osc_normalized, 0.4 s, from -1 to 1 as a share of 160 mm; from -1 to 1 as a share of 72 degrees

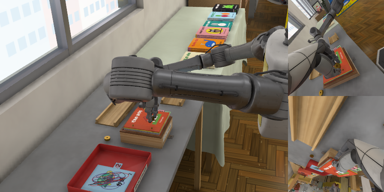R 625 -137 68, 0 100 2, -14 2 -99, 0, tips 18 44 132, 18 57 132, 7 48 68, -11 46 60. L 524 16 126, 0 0 -100, -7 100 0, 16, tips 16 -33 134, 26 -65 135, 7 -65 134, -11 -47 60. Base. Camera 139 1069 816, 32 -82 -47, -94 -34 -5

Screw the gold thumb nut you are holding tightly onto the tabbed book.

[0.000, 0.002, 0.000, 0.000, 0.000, 0.000, 1.00, 0.000, 0.000, -0.006, 0.000, 0.000, 0.000, 0.000, 0.000, 0.000, 0.000, 0.000, 0.000, 0.002, -0.004, -0.014, -0.001, -0.001, 0.000, 0.98, 0.000, 0.000, 0.000, 0.000, 0.000, 0.000, 0.000, 0.000, 0.000, 0.000, 0.000, 0.000, 0.000, 0.000, 0.000]
